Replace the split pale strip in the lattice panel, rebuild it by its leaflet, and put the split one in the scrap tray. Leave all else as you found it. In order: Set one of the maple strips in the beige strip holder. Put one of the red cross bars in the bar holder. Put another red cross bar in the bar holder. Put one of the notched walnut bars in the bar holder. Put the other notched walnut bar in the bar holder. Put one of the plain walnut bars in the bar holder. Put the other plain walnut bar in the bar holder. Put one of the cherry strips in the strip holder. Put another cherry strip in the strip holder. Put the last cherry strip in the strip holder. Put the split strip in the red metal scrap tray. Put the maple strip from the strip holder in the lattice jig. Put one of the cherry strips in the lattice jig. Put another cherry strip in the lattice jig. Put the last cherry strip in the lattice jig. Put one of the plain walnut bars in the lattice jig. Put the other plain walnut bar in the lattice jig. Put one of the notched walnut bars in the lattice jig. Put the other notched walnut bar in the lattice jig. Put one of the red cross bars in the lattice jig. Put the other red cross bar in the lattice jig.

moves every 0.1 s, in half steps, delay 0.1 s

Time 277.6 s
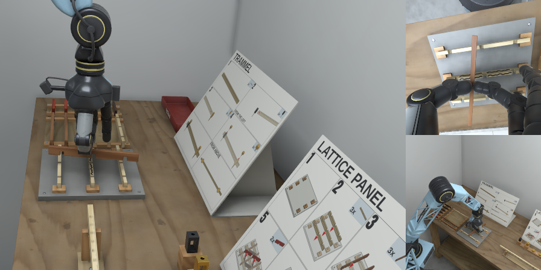C522 R448623524500600498503502600000t500485658i530595676m500509660r470594676e372466516

R491500565500536500500
R491500565500536500500
R491500565502536500500
R491500566502536500500
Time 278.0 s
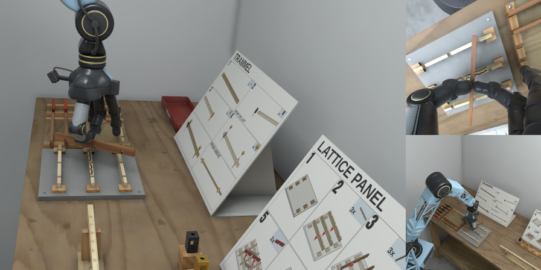C522 R446623538500600499530501595000t500485658i530595676m500509660r470594676e373465526

R491498565502536500500
R491498566500534500500
R491500565500534500500
R491500566500536500500
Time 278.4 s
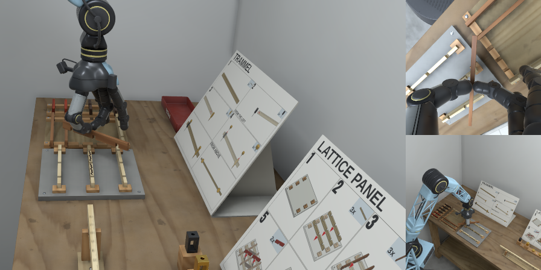C522 R444623553500600499554501584000t500485658i530595676m500509660r470594676e373464535

R491500565502536500500
R491500566502536500500
R491500565500536500500
R491498566500536500500
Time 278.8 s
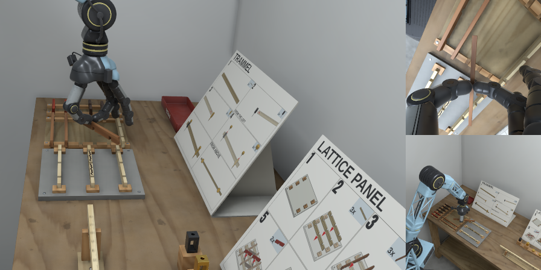C522 R442623565500600500573501568000t500485658i530595676m500509660r470594676e373464542

R491498565500534500500e498502535
R491500565502534500500e498502533
R491500565502536500500e498502537
R491500566500536500500e497502541
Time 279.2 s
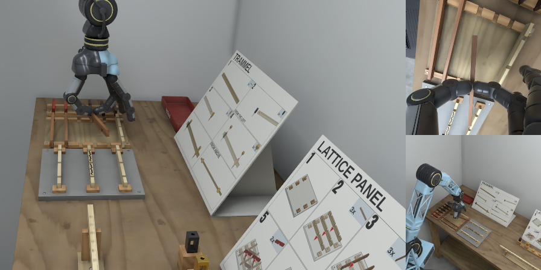C522 R440623579500600500588500547000t500485658i530595676m500509660r470594676e373464550

R492510560500532500500e505508540
R494532548500526498500e517516538
R497542529502516498500
R498540514502508500500
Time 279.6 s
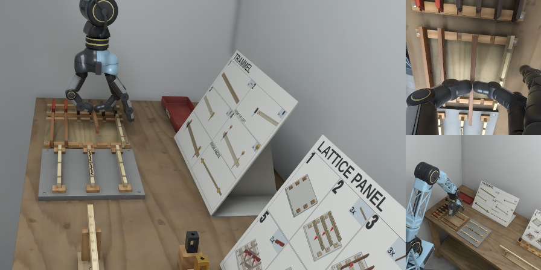C522 R439627591500600499597500526000t500485658i530595676m500509660r470594676e374466559

R498526502
hold
R498502500
hold
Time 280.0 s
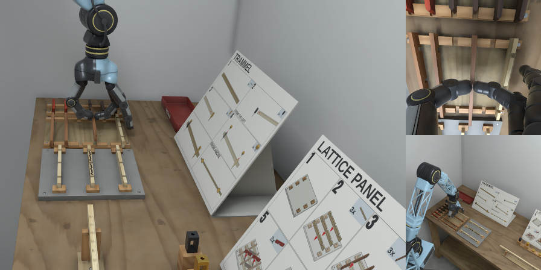C522 R439632592500600500597500524000t500485658i530595676m500509660r470594676e378469561

R500500500
R500502500
R500506500498500502500
R500512500499500504500
R502516500501500504500
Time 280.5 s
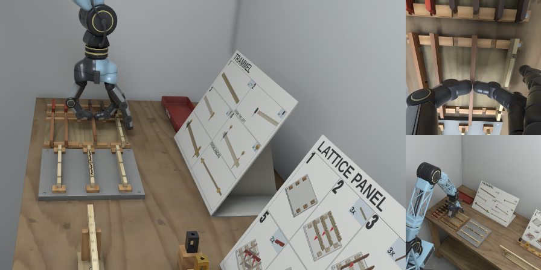C522 R439633592499600500597501524000t500485658i530595676m500509660r470594676e379470562

R502514500t500509494m500487493
R500510500
R498506500
hold
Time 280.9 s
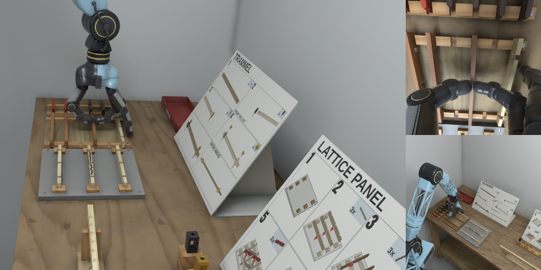C522 R439636592498600500597502524000t500485658i530595676m500509660r470594676e381471562

hold
R500500500
hold
Rt500505497m500493496
Rt500500499m500499500
Rt500499500m500501500
hold
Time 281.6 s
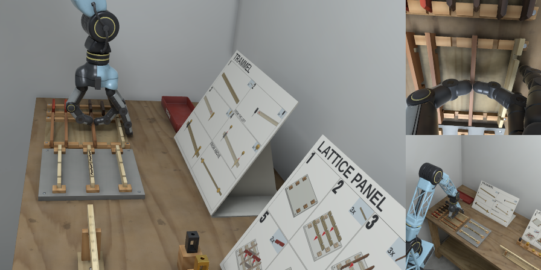C522 R439636592498600500597502524001t500485658i530595676m500509661r470594676e381471562

Rt500498500m500502500
Rt500496500i500513493m500506500r500513493
Rt500493500i500517491m500509500r500520489
Rt500495500i500521487
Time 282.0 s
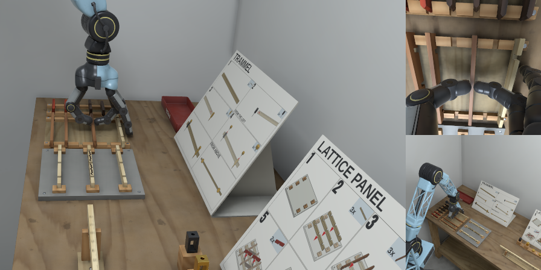C522 R439636592498600500597502524005t500483658i530597675m500511660r470597675e381471562

Rt500498500i500517489r500514490
Ri500513491r500512491
Ri500508494
Rr500506495
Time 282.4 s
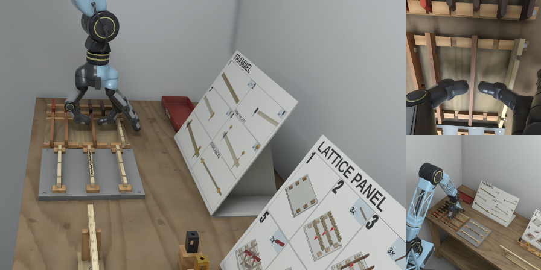C522 R439636592498600500597502524016t500479658i530621660m500519661r470618662e381471562

Rr500503498
Ri500501499
R500492500
R500478500
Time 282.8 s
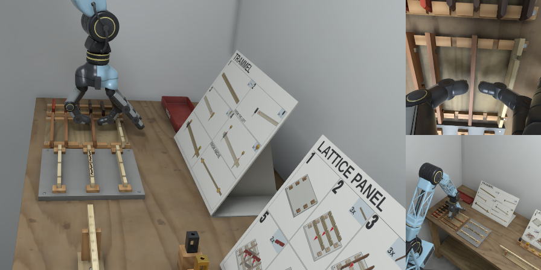C522 R438636592498600500597502524016t500479658i530624658m500519661r470625657e381471562

R502464489
R507454468
R510458441
R514472416
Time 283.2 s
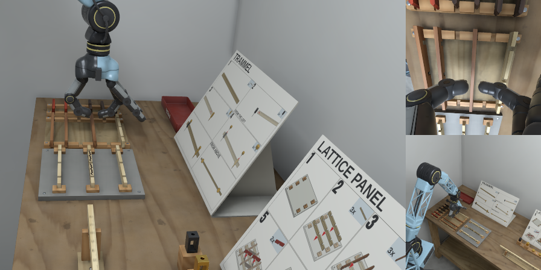C522 R439628587498600500597502524016t500479658i530623658m500519661r470625657e377468559

R515488400
R518498393
R518500393498500498500
R518500395
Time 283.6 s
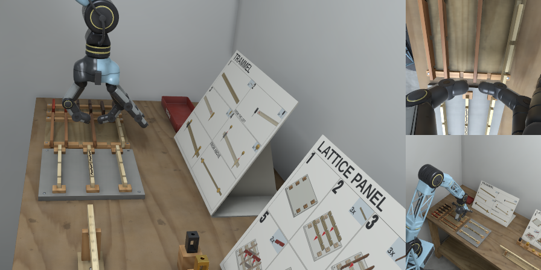C522 R443625566498600500597502524016t500479658i530623658m500519661r470625657e375465548

R516500396
R518500393500502498500
R517502402
R513506414500500498500
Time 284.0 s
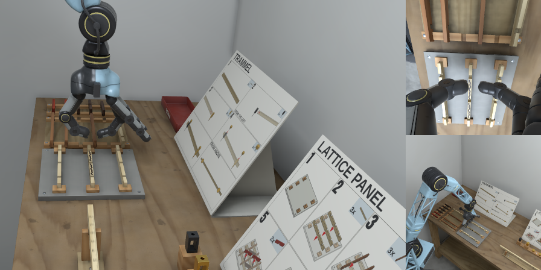C522 R447625541499600500597500523016t500479658i530623658m500519661r470625657e376466536

R509514437
R506522464
R504520487
hold
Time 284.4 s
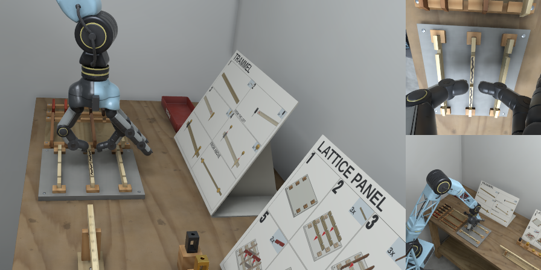C522 R449629532500600500597500524016t500479658i530623658m500519661r470625657e378467532

R500502498
hold
hold
R500510498
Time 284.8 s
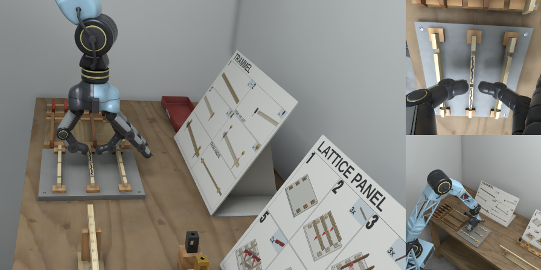C522 R449630531500600500597500524016t500479658i530623658m500519661r470625657e379468532

R498520498
R500524498
R500522498
R498514498
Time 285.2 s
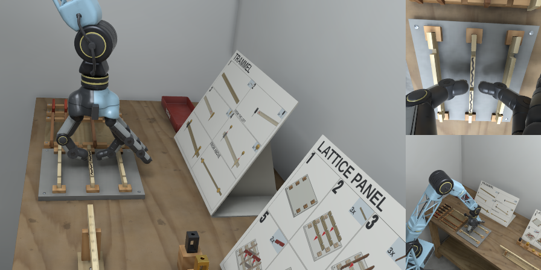C522 R449633531500600500597500524016t500479658i530623658m500519661r470625657e381470532

hold
hold
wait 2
Rt500504500m500496500
Rt500505500m500494500
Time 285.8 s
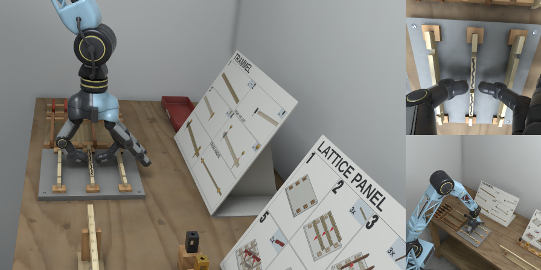C522 R449635531500600500597500524016t500480658i530623658m500519661r470625657e383470531

Rt500505500
Rt500504500m500494500
Rt500504500m500494500
Rm500494500
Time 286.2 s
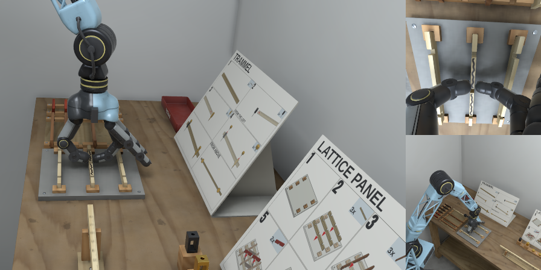C522 R449635531500600500597500524004t500485658i530623658m500512661r470625657e383470531

Rt500499499m500499499
Rt500502497i500500499m500495496r500498501
Ri500498502r500496503
Rt500503499i500497502m500495498r500494505
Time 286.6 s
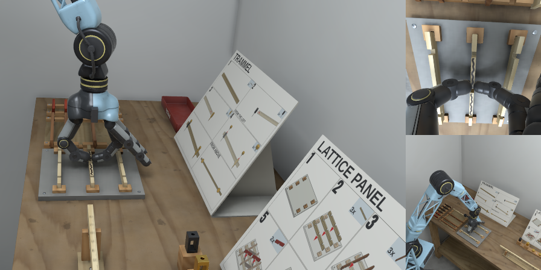C522 R449635531500600500597500524001t500485658i530621660m500509660r470623658e383470531

R500494500t500504499i500498501m500495498r500494505
R500482500t500504498i500498501m500494497r500493505
R500472500t500505497i500499500m500493496r500492506
R500468500m500492496r500492505
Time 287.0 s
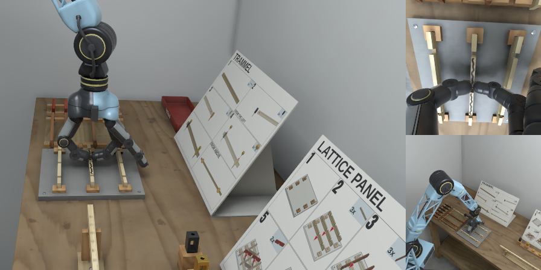C522 R449633531500600500597500524001t500485658i530614666m500509660r470617663e381470532

R501466506t500506497i500502498r500493504
R503464516i500503498m500491495r500493504
R503468538t500507496i500503498m500490495r500495503
R504478568t500508496i500502498m500489494r500496503
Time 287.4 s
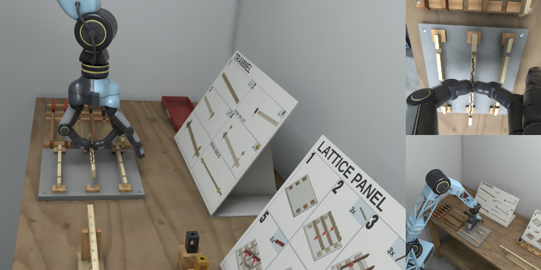C522 R449625533500600500597500523001t500485658i530610669m500509660r470607670e375466534

R506490594t500508495m500488493r500495503
R507496608t500509495i500499501m500487493r500495503
R507498612i500493504m500487492r500494503
R505500613t500509494i500492505m500486492r500495503e510508543
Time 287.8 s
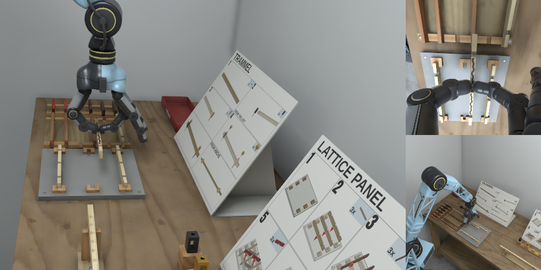C522 R450623551500600500597500523000t500486658i530611668m500509660r470602673e375465541

R505500613i500495503r500495502
R507500612i500494503
R507498612
R507500612
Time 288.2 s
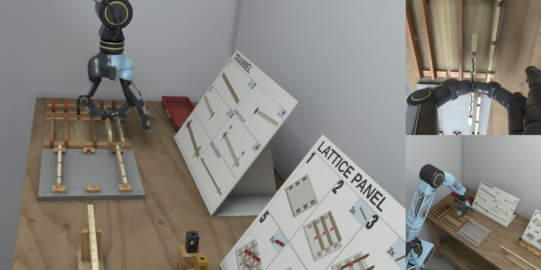C522 R451623578500600499597500523000t500486658i530603673m500509660r470595676e378468555

R507500612i500495502r500499501
R507500612
R517500611i500495502
R532498604
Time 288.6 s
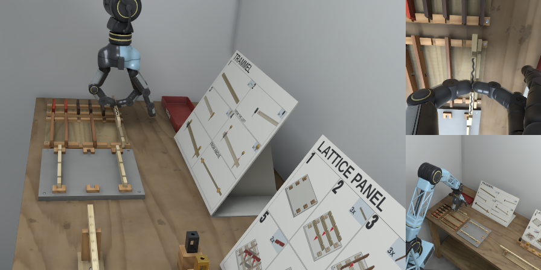C522 R453623602500600499597500523000t500486658i530597675m500509660r470595676e381472566

R551500597
R570502585
R584502575
R592502563
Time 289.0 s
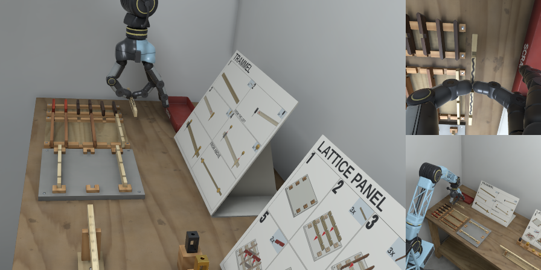C522 R465623622499600499597501523000t500486658i530595676m500509661r470594677e390483576

R595500556502498498500
R599502554
R596504548
R587508544
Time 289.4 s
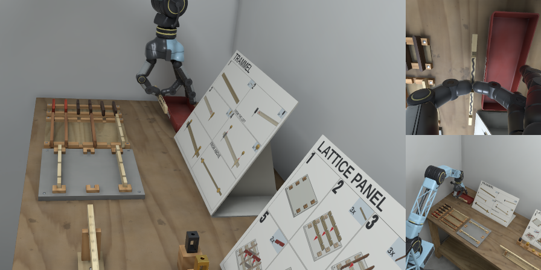C522 R483623633499600500597501524000t500486658i530595676m500509661r470594677e399494582

R563514534
R536524520e526542510
R516522507e514522502
Re506506499
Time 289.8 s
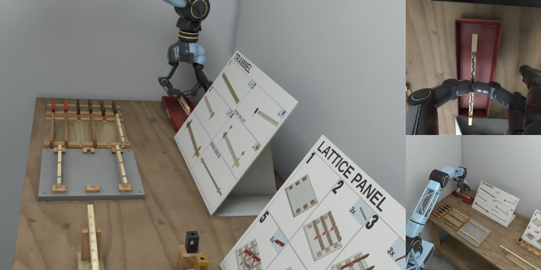C522 R497627641499600500597501524000t500486658i530595676m500509661r470594677e408509587

hold
hold
hold
R498510502
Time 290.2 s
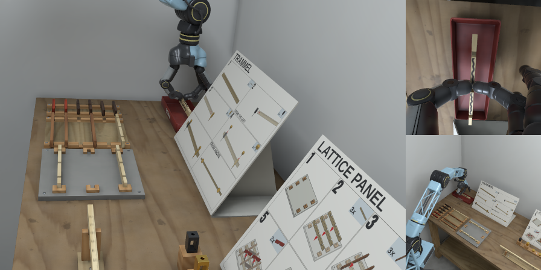C522 R498627641500600500597500524000t500486658i530595676m500509661r470594677e408509586

R497520507
R499528504
R500528502
R500526500
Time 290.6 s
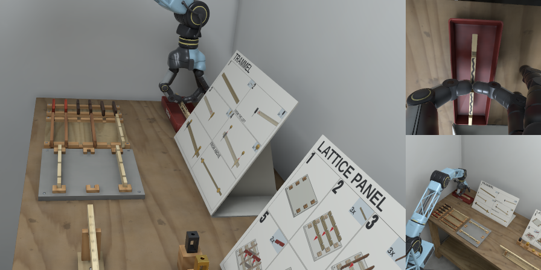C522 R498631641500600500597500524000t500486658i530595676m500509661r470594677e409510587

R500520500
R498510500
hold
R500500500
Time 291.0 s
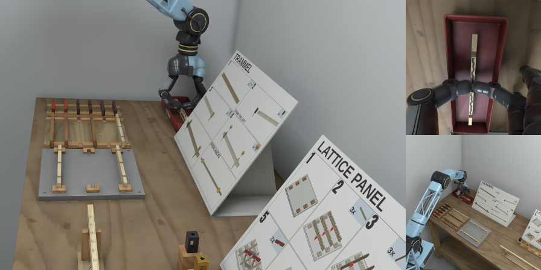C522 R498635641500600500597500524000t500486658i530595676m500509661r470594677e410512588

hold
Rt500507495m500490494
Rt500502498m500496498
Rt500499500m500501500
hold
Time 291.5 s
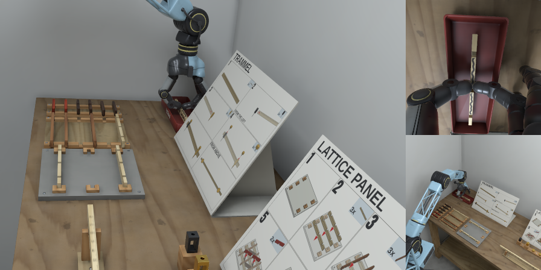C522 R498635641500600500597500524000t500486658i530595676m500509661r470594677e410512588

Rt500499500
Rt500498500m500502500
Rt500495500m500504500
Rt500491500i500510495m500508500r500510495
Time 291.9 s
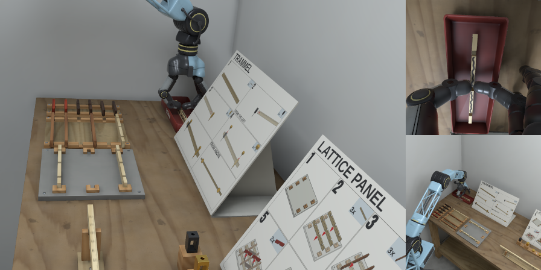C522 R498635641500600500597500524004t500484658i530595676m500511661r470594677e410512588

Rt500490501i500519489r500519490
Rt500492500i500520488r500523486
Ri500518488
Ri500511492r500510492
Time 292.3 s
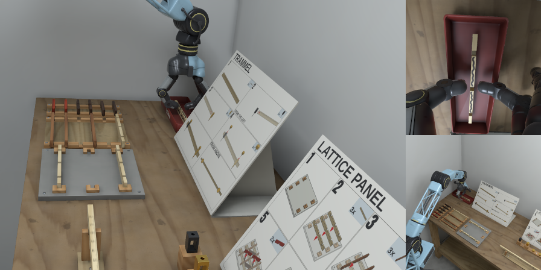C522 R498635641500600500597500524019t500476658i530613666m500518661r470614666e410512588

Ri500508494r500508493
Rt500499500i500505496
R500498500t500500501
R500486500t500501501
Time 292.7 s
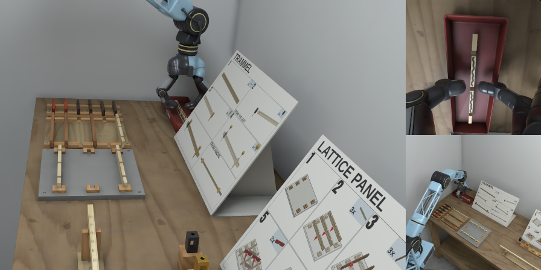C522 R498635641500600500597500524020t500475657i530625657m500518661r470624658e410512588

R496472499t500502501
R480458489t500504500
R462452478
R437462464t500503500
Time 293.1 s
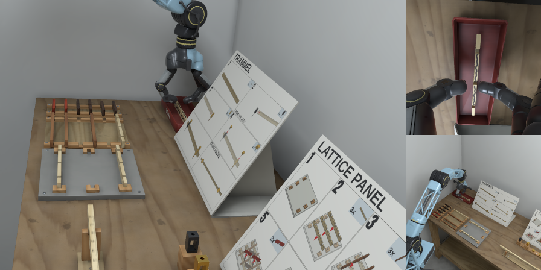C522 R495629640500600500597500524018t500477658i530625657m500518661r470624657e408508587

R419476455
R410488449
R408490449
R408492447
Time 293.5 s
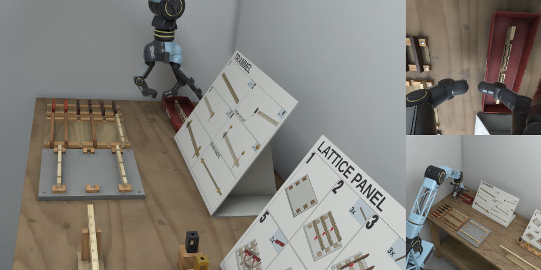C522 R475624629501600500597499524016t500479658i530625657m500518661r470624657e394488579

R409494445
R418496435
R432500425
R458504412
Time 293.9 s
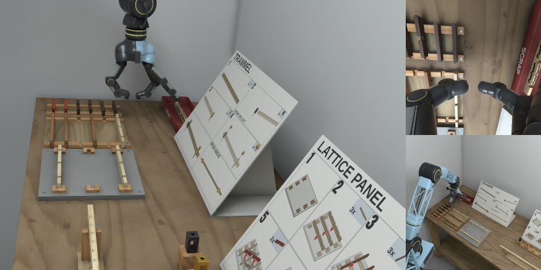C522 R458623616501600500597499524016t500479658i530625657m500518661r470624657e384476572

R483510405498502502500
R499520415
R504530432e520506466
R505532461e523512480
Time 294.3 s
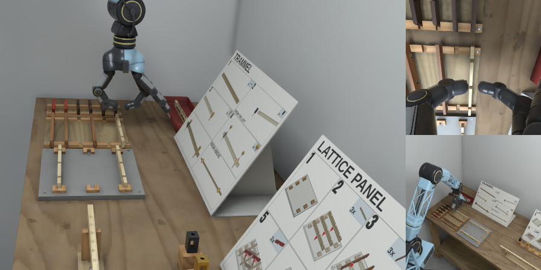C522 R456626599501600500597499524016t500479658i530625657m500518661r470624657e383473565

R503530481
R500518498
R500506500
hold
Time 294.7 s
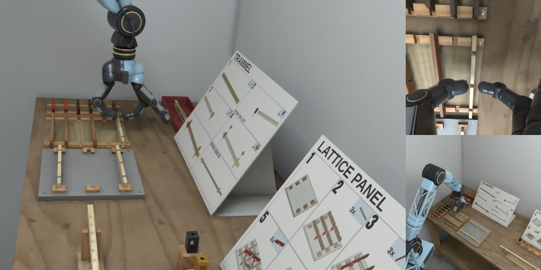C522 R456632596500600500597500524016t500479658i530625657m500518661r470624657e387476563

hold
R500508500
R500518498
R500522498
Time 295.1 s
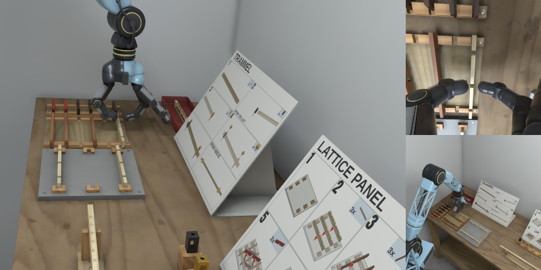C522 R456633595500600500597500524016t500479658i530625657m500518661r470624657e388476563

R500520500
R500512500
hold
hold
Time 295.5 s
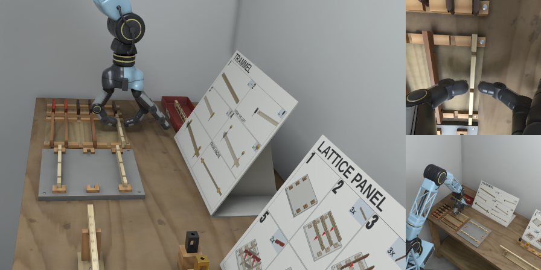C522 R456636595500600500597500523016t500479658i530625657m500518661r470624657e389478564

hold
Rt500503500m500496499
Rt500504500m500494499
Rt500504500
Rt500504500m500495500
Rt500504500m500495500
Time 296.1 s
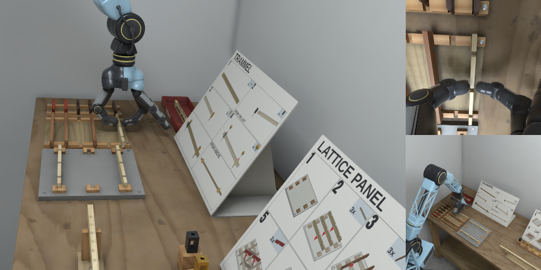C522 R456636595500600500597500524008t500482658i530625657m500513660r470624657e389478564

Rt500504500m500495500
Rt500504500m500496500
Rt500500499m500499500
Rt500502498i500499501m500495497r500498502
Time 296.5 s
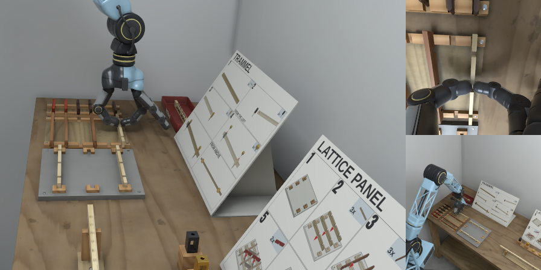C522 R456636595500600500597500524001t500486659i530625657m500510661r470624657e389478564

Rt500505496i500495504m500490494r500493506
R500494500t500508495i500491508m500487492r500493506
R500482500r500492506
R500472500t500509495i500492506m500486492r500492506
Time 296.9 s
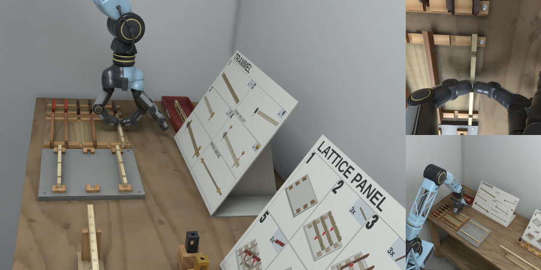C522 R456635595500600500597500524000t500485658i530619662m500509660r470618662e388477563

R500470500i500492506r500492506
R500468498i500492506r500492505
R499466496500500502500i500492505r500492505
R497466480i500496502r500492505
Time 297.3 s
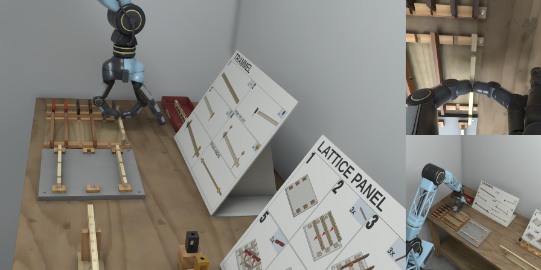C522 R456629595500600500597500524000t500485659i530611668m500509660r470610668e386474562

R494470454r500492505
R491478426i500496502r500493504
R489490404i500494503
R487498393
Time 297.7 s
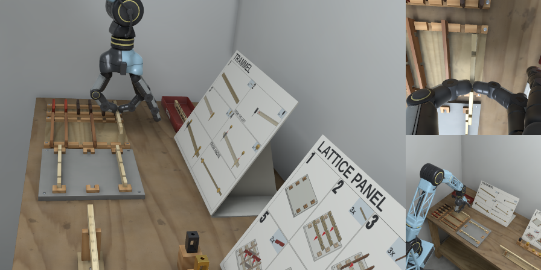C522 R455623584500600500597500524000t500485659i530604672m500509660r470600675e380469554

R486500387i500495503r500498501
R487498389i500495502
R487500389
R487500389
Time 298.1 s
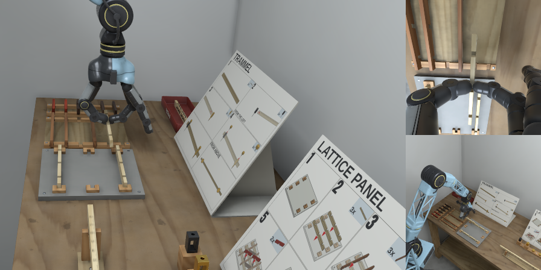C522 R452623563500600500597500524000t500485659i530599675m500509660r470598675e378467546

R487500389i500498501
R488508398
R489522415
R492534441
